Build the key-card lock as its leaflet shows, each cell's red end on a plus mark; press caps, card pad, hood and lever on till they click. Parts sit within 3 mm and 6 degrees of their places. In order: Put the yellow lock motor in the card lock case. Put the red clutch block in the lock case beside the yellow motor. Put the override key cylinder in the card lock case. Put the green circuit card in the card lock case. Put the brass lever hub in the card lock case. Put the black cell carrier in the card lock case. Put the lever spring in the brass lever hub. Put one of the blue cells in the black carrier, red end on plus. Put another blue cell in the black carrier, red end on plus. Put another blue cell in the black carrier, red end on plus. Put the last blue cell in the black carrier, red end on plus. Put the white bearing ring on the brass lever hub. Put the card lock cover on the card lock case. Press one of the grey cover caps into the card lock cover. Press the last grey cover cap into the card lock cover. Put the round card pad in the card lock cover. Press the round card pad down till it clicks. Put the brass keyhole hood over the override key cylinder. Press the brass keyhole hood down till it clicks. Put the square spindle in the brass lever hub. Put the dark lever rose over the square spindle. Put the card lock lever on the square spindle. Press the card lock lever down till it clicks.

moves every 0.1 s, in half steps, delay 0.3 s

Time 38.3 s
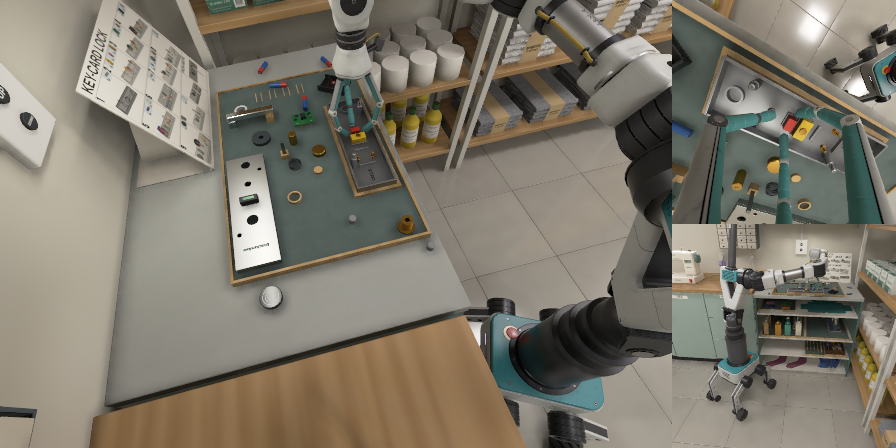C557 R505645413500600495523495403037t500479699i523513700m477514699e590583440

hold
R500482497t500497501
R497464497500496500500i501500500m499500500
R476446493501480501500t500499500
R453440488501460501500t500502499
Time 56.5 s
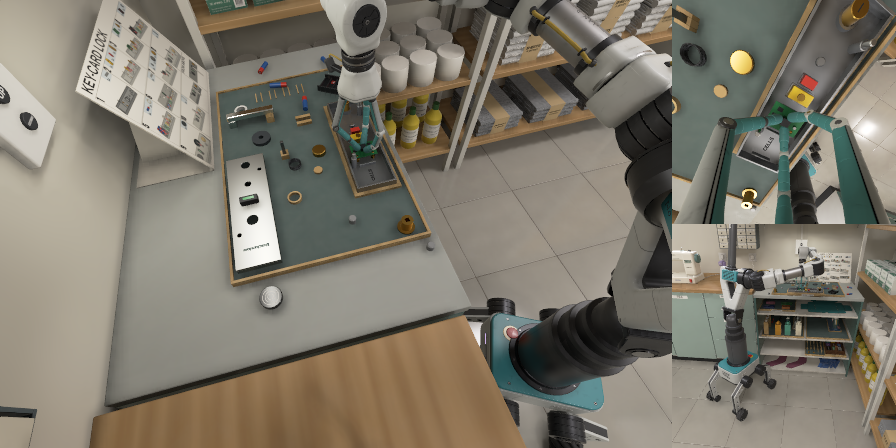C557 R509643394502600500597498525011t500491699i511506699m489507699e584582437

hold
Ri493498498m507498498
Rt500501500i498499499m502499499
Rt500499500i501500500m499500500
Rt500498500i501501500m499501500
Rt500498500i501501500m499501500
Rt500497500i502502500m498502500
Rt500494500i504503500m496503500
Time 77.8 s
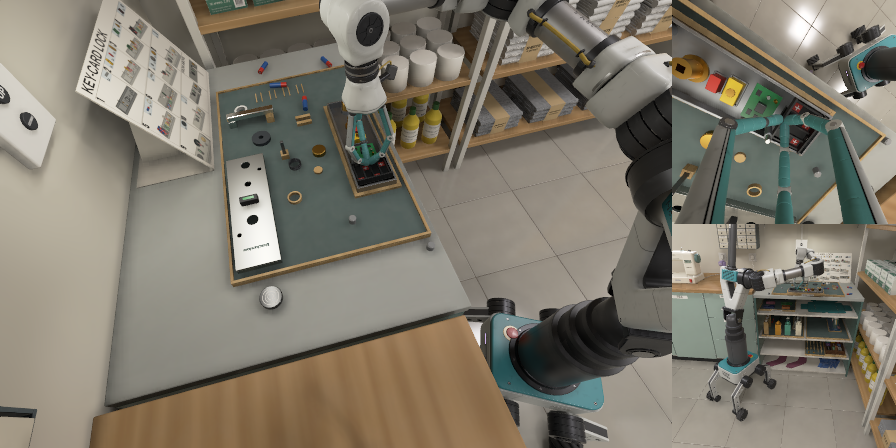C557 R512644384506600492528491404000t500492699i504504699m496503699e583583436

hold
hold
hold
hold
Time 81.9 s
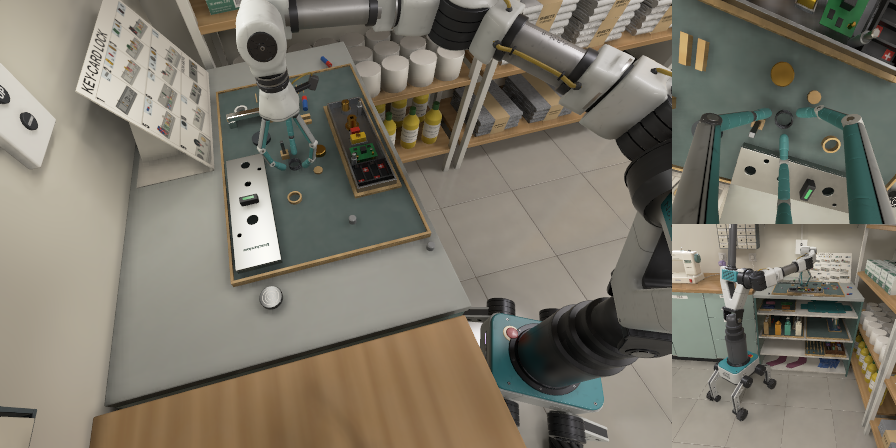C557 R469647388501600500508500400044t500471699i524514699m475514699e555582412

Rt500502500i498499500m502499500
Rt500505500i496498500m504498500
hold
Rt500505500i496498500m504498500
Rt500505500i496498500m504498500
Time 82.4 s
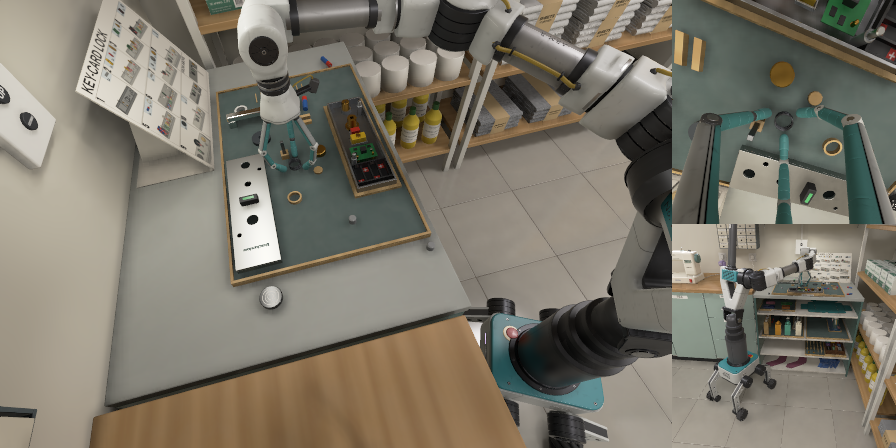C557 R469648388500600500508500400044t500472699i524514699m475514699e555582412

Rt500505500i496498500m504498500
Rt500505500i496498500m504498500
Rt500501500i496498500m504498500
Rt500502499i497498499m503498499
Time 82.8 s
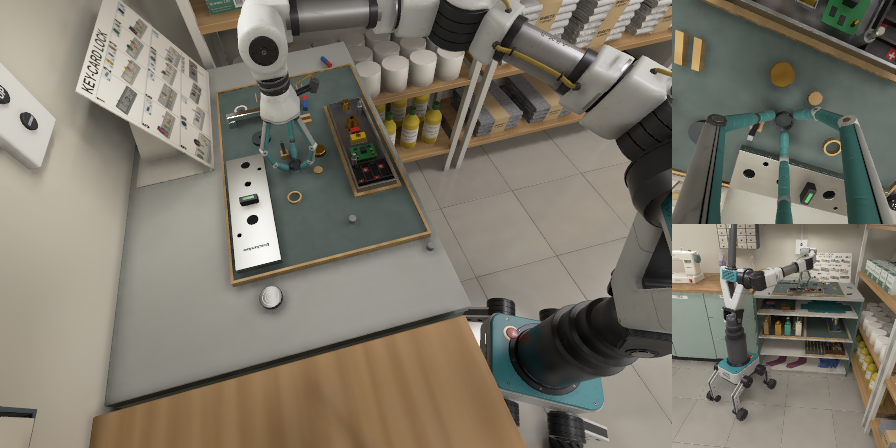C557 R469648388500600500508500400031t500479699i519511699m481511699e555582412

R501498499t500507498i492495497m508495497
R501496499t500509497i490494496m510494496
R501490499
R503480497
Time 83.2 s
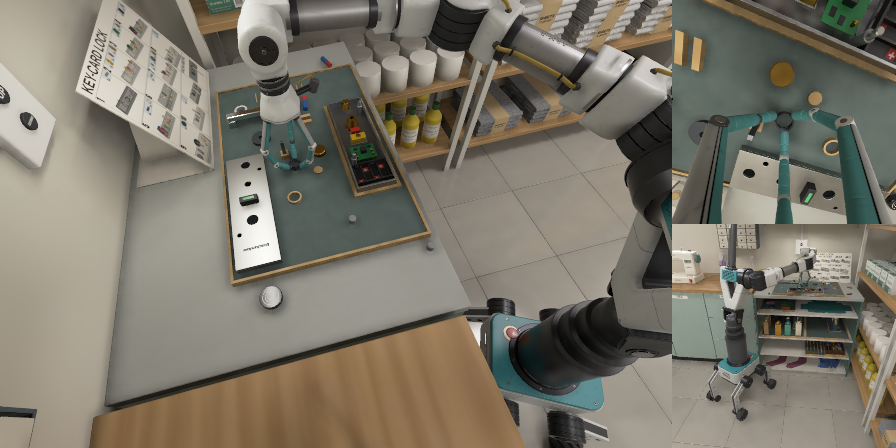C557 R469648388500600500508500400027t500481699i517510700m483510700e555582412

R503472497t500507498
R503468497
R503474497
hold
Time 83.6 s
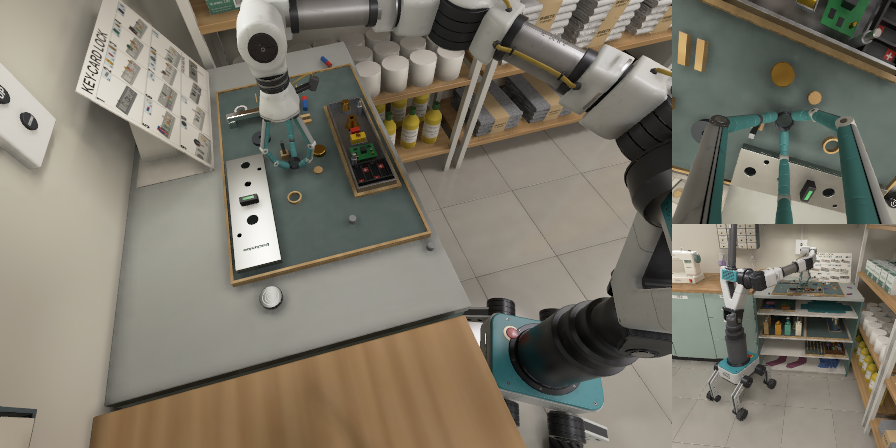C557 R469646388500600500508500400025t500482699i516510699m483510699e555582412

hold
R500498497
hold
hold
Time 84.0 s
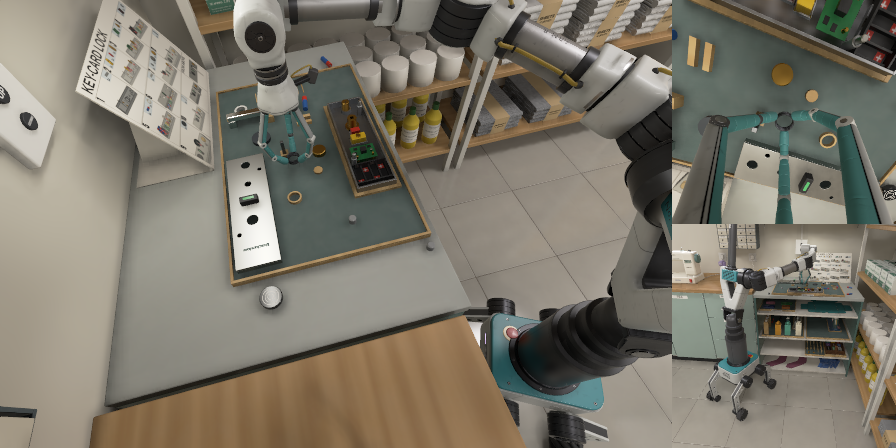C557 R469643388500600500508500400025t500482699i516510699m483510699e555580411

R509482503
R517464511
R538452529500496503500
R561454549500492500500
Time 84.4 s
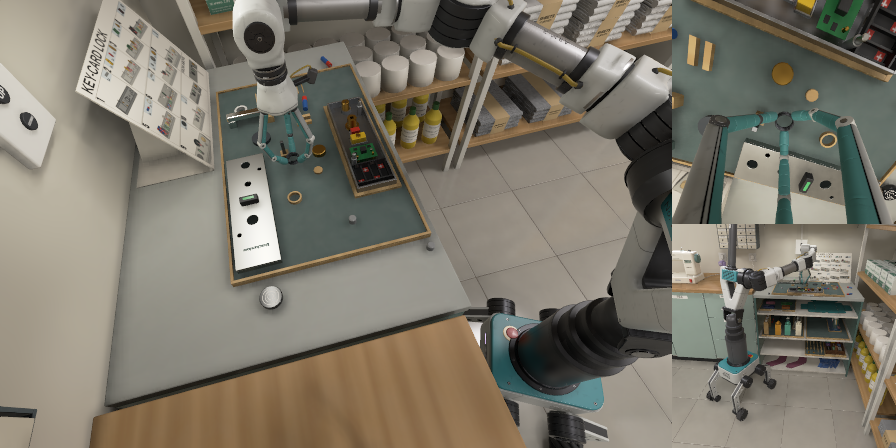C557 R469643388501600500508500400025t500482699i516510699m483510699e555580411

R580468570500488500500
R588478578500488500500
R594490581500486500500e585506576
R595496580499486499500e588510570
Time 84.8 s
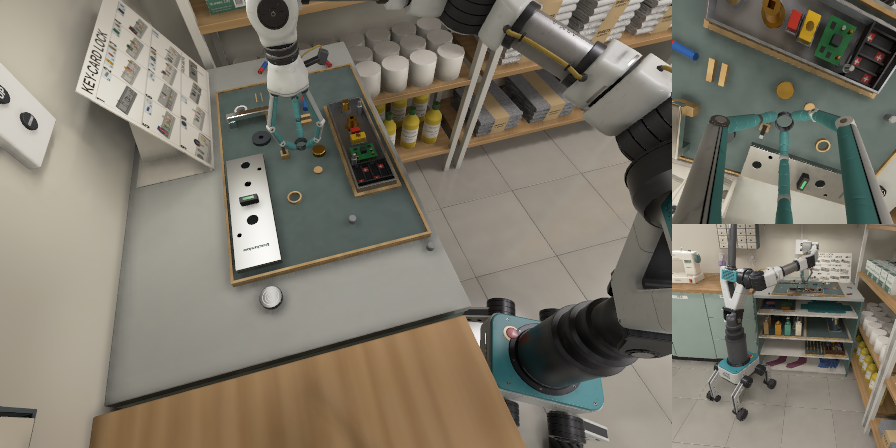C557 R476636394500600500511500401025t500482699i516510699m483510699e560577416

R591504576499486499500e585512562
R583514570500488497500
R563522553501492499500
R543524534501494499500
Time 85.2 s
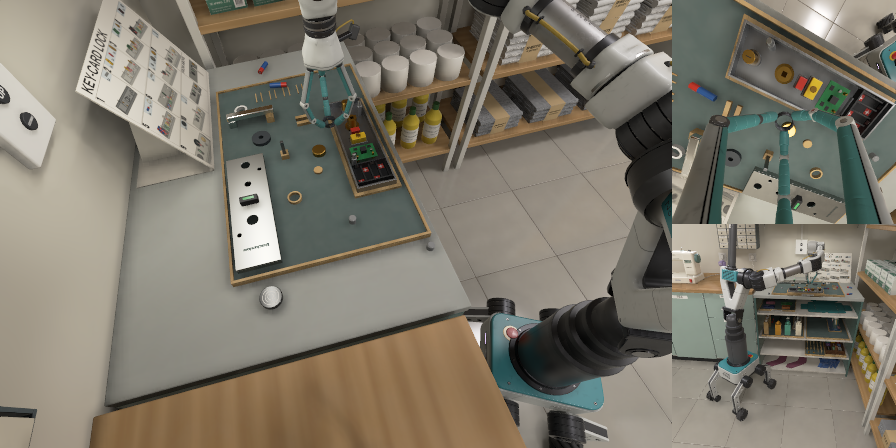C557 R492634409499600500520500402025t500482699i516510699m483510699e576577430

R521518515
hold
hold
hold
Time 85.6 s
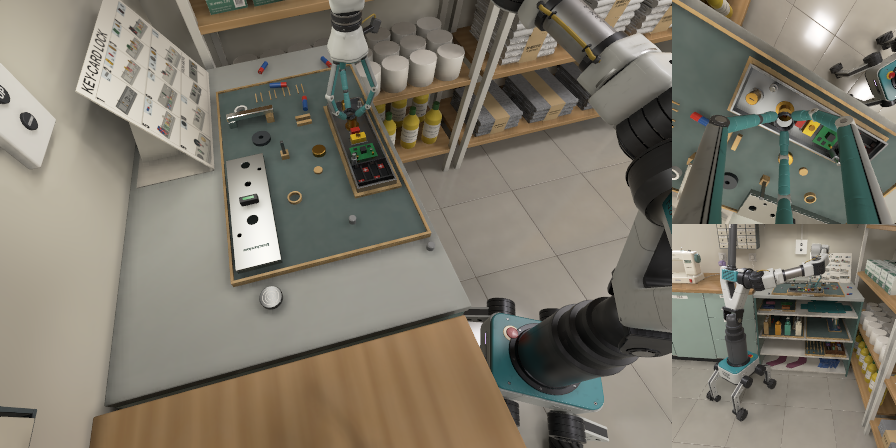C557 R503639419500600500525500403025t500482699i516510699m483510699e588580439

R501498496499500499500
R501500496497500497500
R503504497
R501506499
R501506499
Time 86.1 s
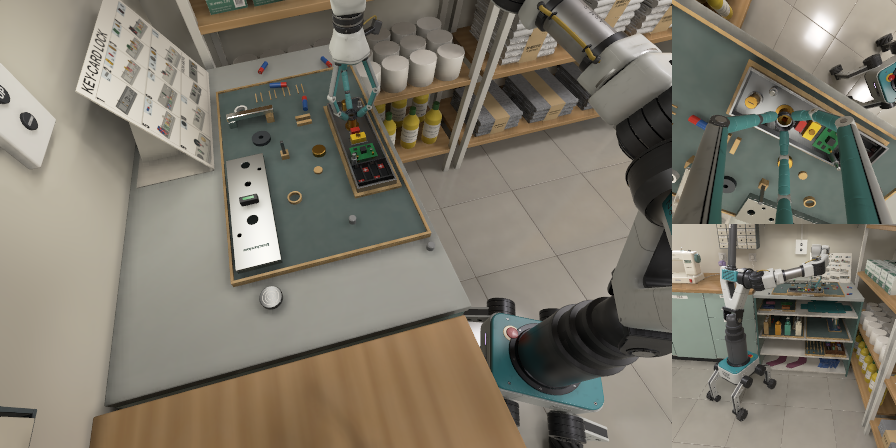C557 R503639419500600500525500403025t500482699i516510699m483510699e589581439

hold
hold
R503496497
hold
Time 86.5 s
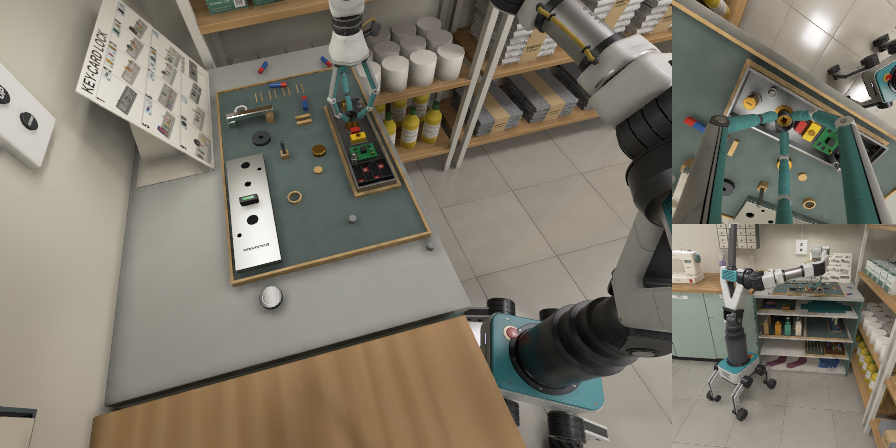C557 R503640419501600499525498403025t500482699i516510699m483510699e589581439

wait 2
R501508499
R503518497
R503526497
R501522499t500505499i492496498m507496498
R500514497t500502499i497499499m503498499
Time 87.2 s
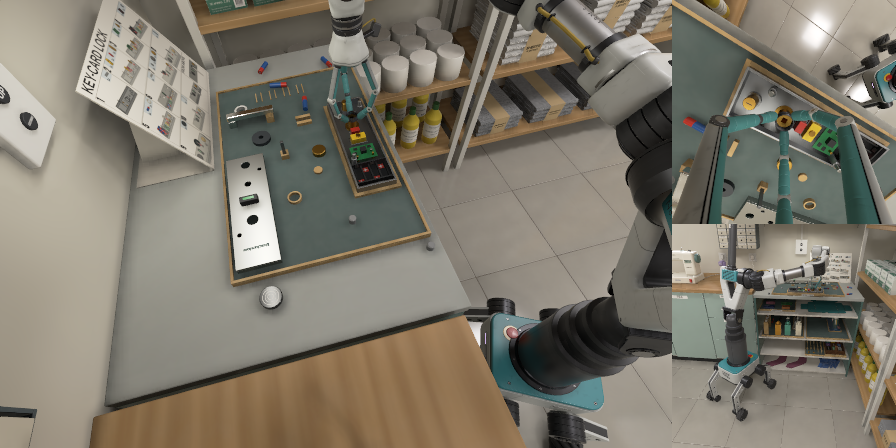C557 R503641419501600499525499403025t500482699i516510699m483510699e589582439

Rt500499500i501500500m499500500
Rt500499500i501500500m499501500
R503498497t500498500i502501500m498501500
Rt500498500i502501500m498501500
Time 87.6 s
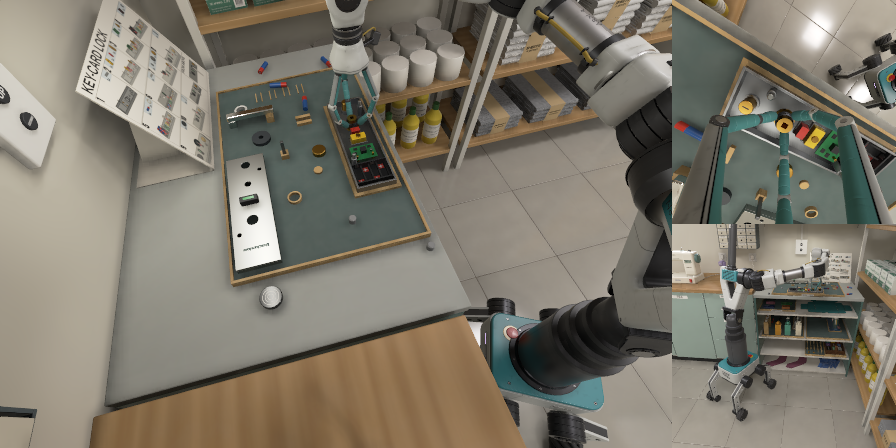C557 R503646419501600499525499403026t500482699i516510699m483510699e589583440

Rt500496500i503502500m497502500
Rt500496500m498501500
Ri502501500
hold
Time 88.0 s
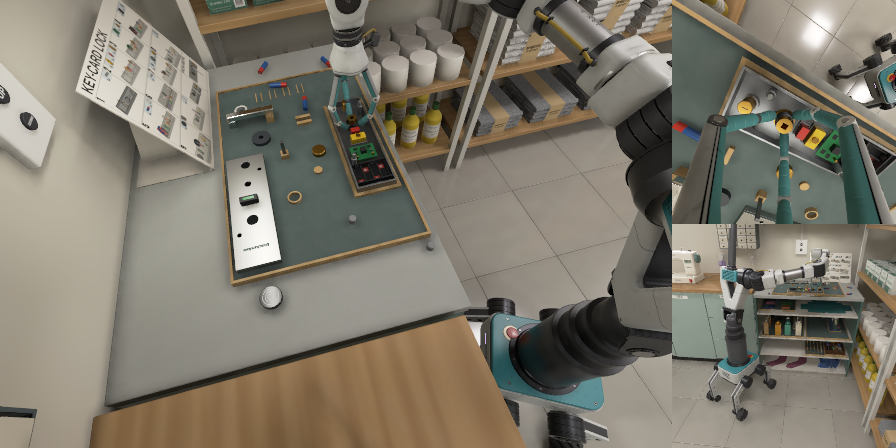C557 R503646419501600499525499403031t500479699i519511699m481512699e589584440

Rt500499500
hold
Rm499500500
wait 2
R500478497
R500458497500498500500t500502500i498498500m502499500
R497436500500492500500t500504500i496497500m504498500
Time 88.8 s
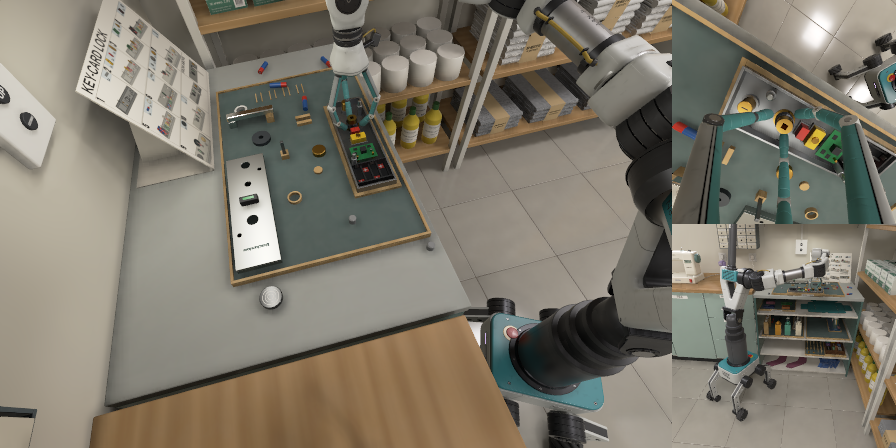C557 R503646419501600499525499403038t500475699i522513700m478513699e589584440

R494428506500486500500i496497500m504498500
R486440511501476501500t500504500i496498500m504498500
R480460517501466501500t500501500i497499499m502499499
R475480520501460501500t500505499i492496498m508495498
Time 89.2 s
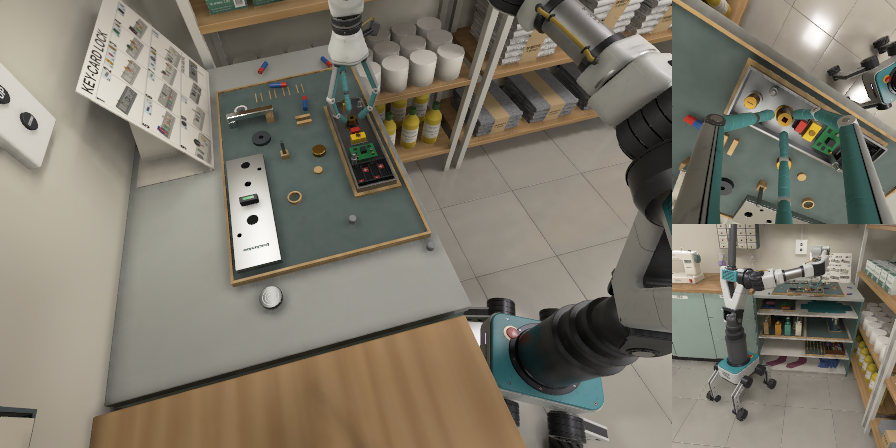C557 R503639419501600499528498404032t500478699i519511700m481511699e589582439

R475492523501458501500t500499500i499500500m501500500
R478502520501460501500t500503499i496497499m504498499
R482506516501466501500t500500501i504502501m497502501
R489506509501478501500m498501501
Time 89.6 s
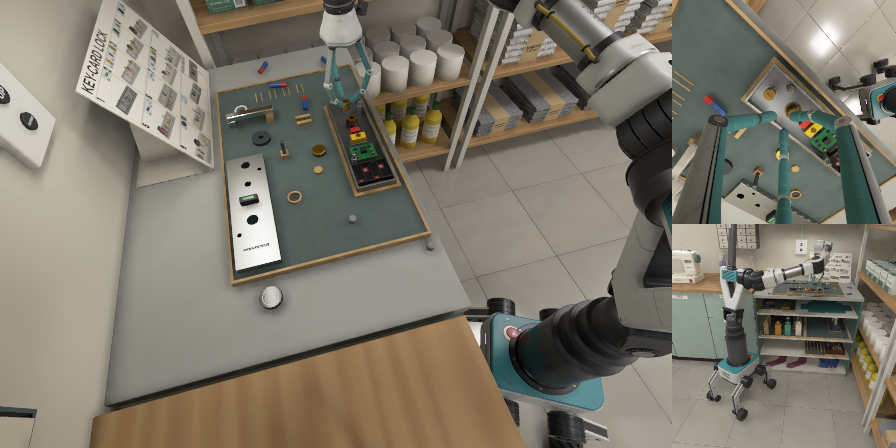C557 R499632423501600499547499412019t500482699i512507698m487508698e585579437

hold
hold
hold
B501499500
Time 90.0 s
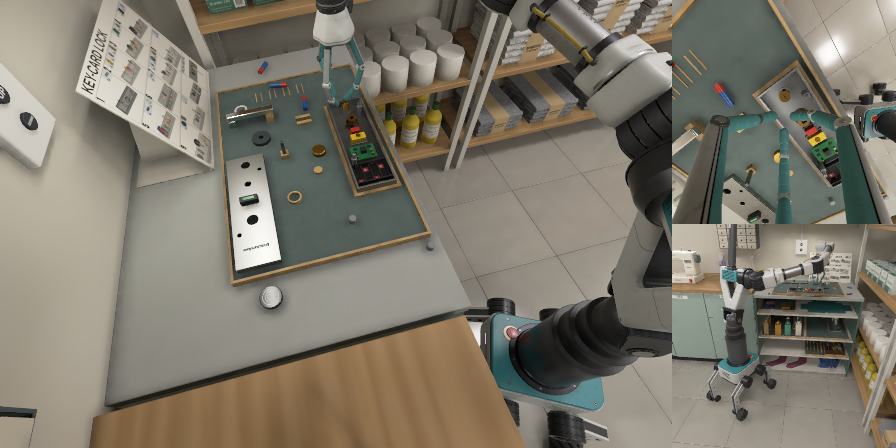C557 R496634426501600499563499422023t500482699i515509699m485509699e583579435

B504493500
R501498499 B508486500
B510484500
B506489500
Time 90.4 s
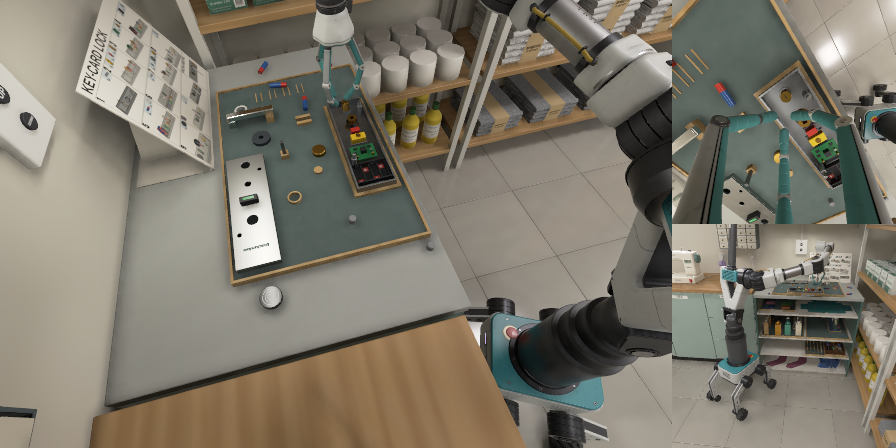C557 R495633426500600500563500422024t500482699i516509699m484509699e583579435

hold
B501500500
hold
B501499500
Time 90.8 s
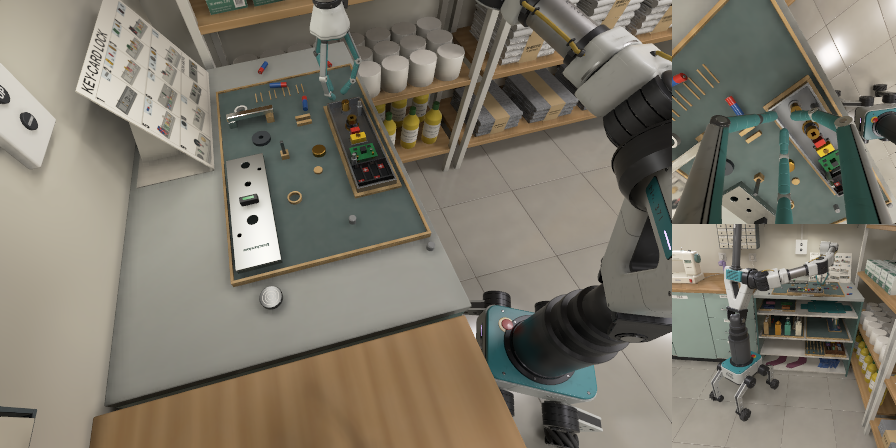C557 R494635434501600499563499422024t500482699i516509699m484509699e581580442

B502496500
B503494500
B503494500
B503494500
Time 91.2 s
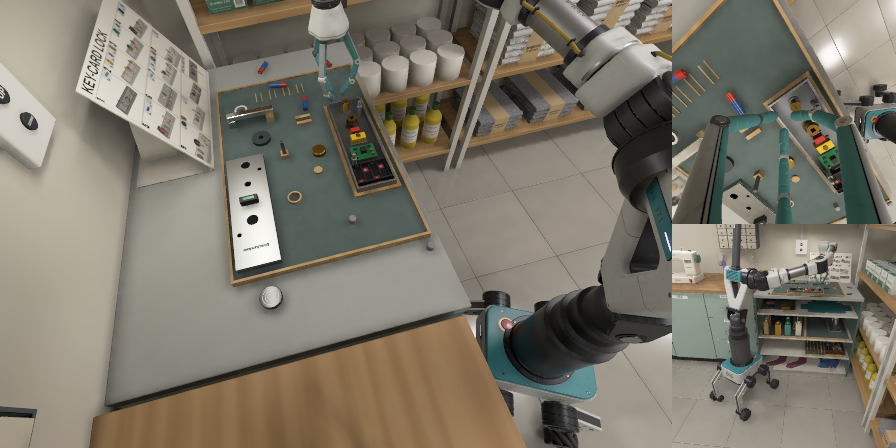C557 R493633432500600500563500423024t500482699i516509699m484509699e580579441

B504494500
B505494500
B505493500
B505492500
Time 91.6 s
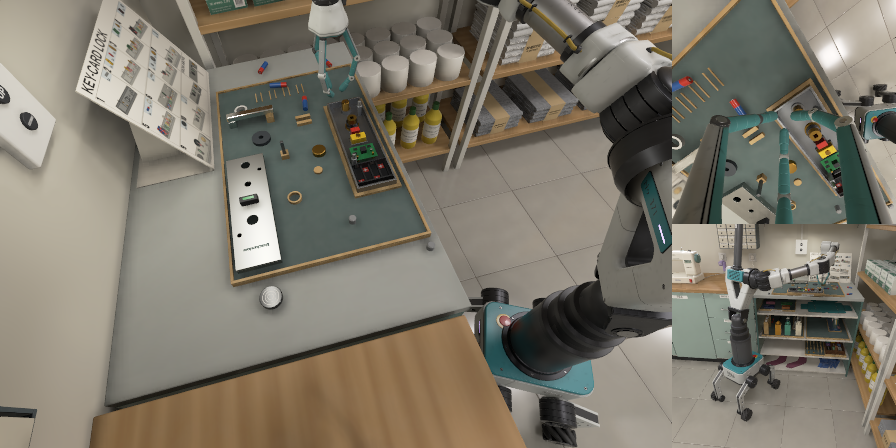C557 R493634436500600500563500422024t500482699i516509699m484509699e580579444

B505492500
B505492500
B505491500
B506491500
